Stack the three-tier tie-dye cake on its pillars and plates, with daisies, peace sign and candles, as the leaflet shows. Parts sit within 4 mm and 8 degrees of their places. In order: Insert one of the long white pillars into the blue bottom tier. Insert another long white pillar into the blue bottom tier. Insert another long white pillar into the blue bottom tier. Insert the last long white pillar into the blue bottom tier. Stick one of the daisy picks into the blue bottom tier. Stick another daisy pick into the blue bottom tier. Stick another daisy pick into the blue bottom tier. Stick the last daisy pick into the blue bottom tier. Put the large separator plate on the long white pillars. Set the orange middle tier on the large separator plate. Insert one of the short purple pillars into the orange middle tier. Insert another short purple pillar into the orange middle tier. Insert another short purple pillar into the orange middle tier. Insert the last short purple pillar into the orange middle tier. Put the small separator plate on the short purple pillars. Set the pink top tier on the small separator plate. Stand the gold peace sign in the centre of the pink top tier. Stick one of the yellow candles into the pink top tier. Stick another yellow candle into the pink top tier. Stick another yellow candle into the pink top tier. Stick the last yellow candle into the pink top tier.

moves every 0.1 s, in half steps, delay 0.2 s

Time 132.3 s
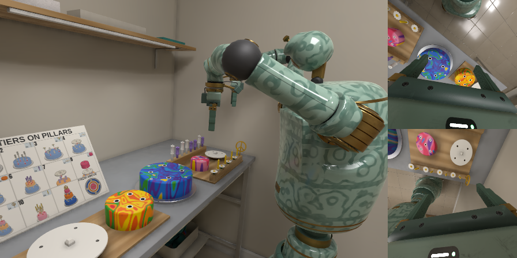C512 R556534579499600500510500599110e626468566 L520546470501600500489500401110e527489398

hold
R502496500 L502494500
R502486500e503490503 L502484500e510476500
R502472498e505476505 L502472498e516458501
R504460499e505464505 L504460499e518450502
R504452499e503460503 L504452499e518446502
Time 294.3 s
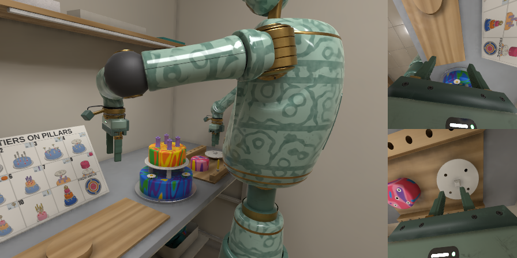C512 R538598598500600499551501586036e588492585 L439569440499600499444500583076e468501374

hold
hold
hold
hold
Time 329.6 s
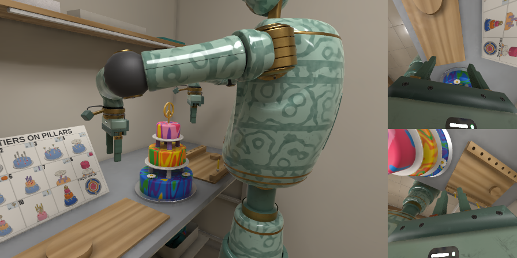C512 R503554530501600501487499599024e551499582 L439569440499600499444500583076e468501374

R550572507500534502500
R554568504500536500500
R559564501500536500500
R564560500498536502500
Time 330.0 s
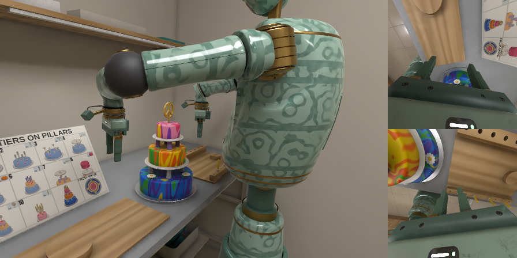C512 R512571532500600500514500599024e561504583 L439569440499600499444500583076e468501374

R567556501498534502500
R566550500500532500500
R558542498500526500500
R544532497500514500500
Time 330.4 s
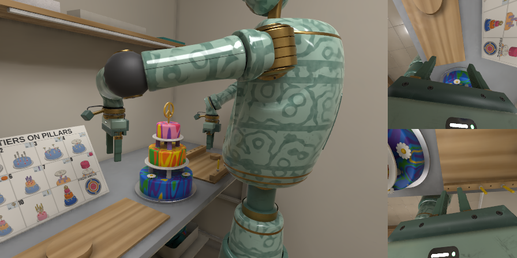C512 R526585533500600500540500591024e571506584 L439569440499600499444500583076e468501374

R527520500
R510510500
R502502498
hold
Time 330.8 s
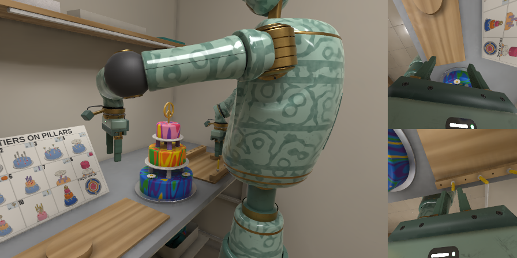C512 R535593533500600500551500586024e576507583 L439569440499600499444500583076e468501374

hold
R502510500
R502522498
R502534498
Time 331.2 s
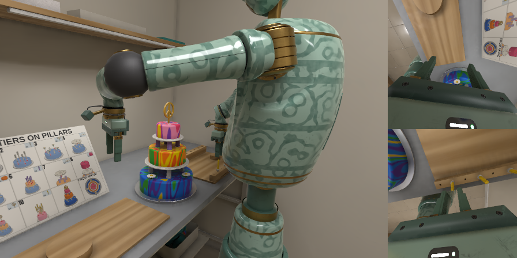C512 R536593533500600500551500586024e576507583 L439569440499600499444500583076e468501374

R504540499
R505534497
R502524498
R500512500
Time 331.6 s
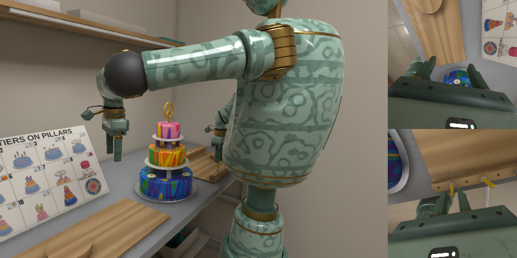C512 R536601532500600500551499586024e575511582 L439569440499600499444500583076e468501374

hold
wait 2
R502498498500500500476
hold
R500500500
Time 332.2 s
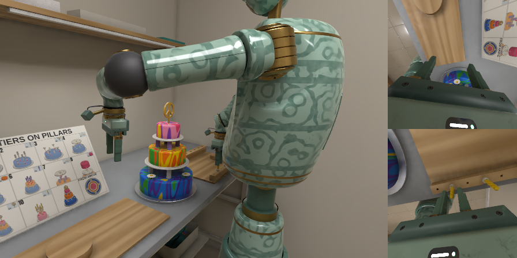C512 R536603532500600500551500586024e574513581 L439569440499600499444500583076e468501374

hold
hold
hold
hold
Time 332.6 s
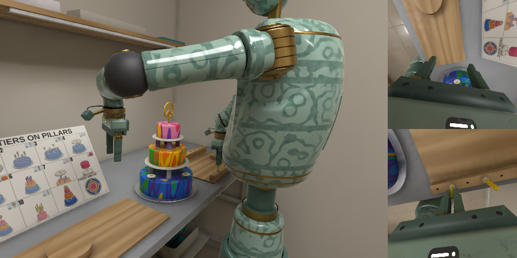C512 R536603532500600500551499586008e574513581 L439569440499600499444500583076e468501374

hold
R502490500
R502472500
R500454500
R500442500
R487438503
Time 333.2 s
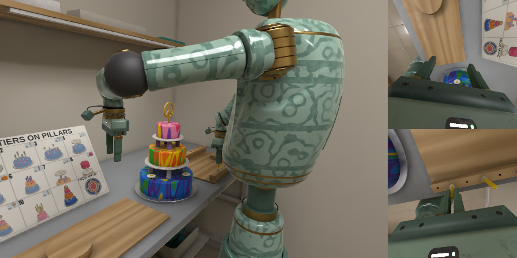C512 R537601532500600500551500586008e575511582 L439569440499600499444500583076e468501374

R463436508
R442438514
R426442519
R420442519
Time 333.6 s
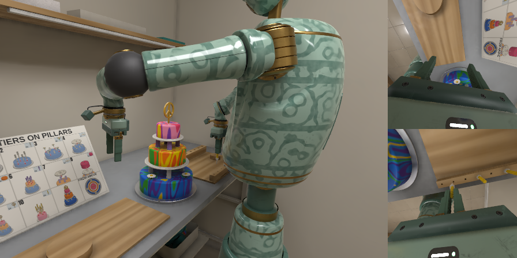C512 R533587533500600500551500586008e576505584 L439569440499600499444500583076e468501374

R422438518
R425434516
R428430513
R433428508502500500500
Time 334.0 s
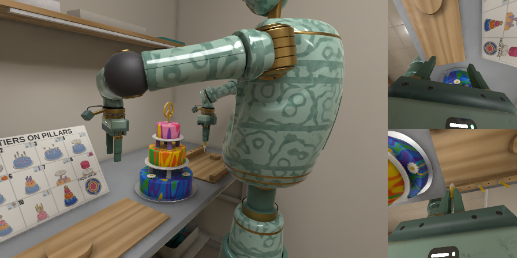C512 R517574537500600500551500586008e568503584 L439569440499600499444500583076e468501374

R434424504
R437424496
R439422491
R442420483
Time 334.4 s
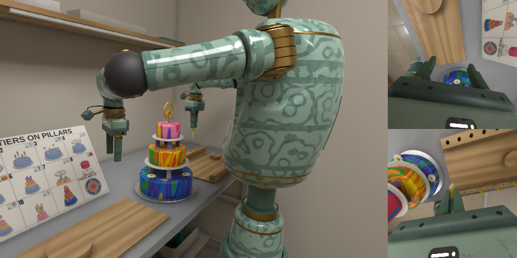C512 R501558539500600500551500586008e557500584 L439569440499600499444500583076e468501374

R446422474
R447426464
R448430450
R453440436
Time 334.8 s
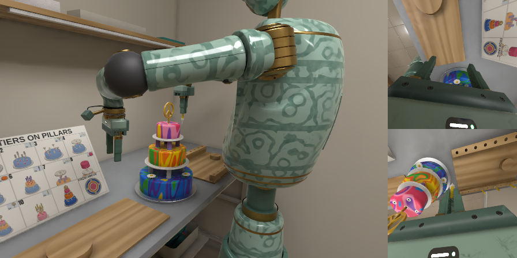C512 R488540535500600500551500586008e544494580 L439569440499600499444500583076e468501374

R457454427
R459470417
R464486410500502500500
R469500407e434498436
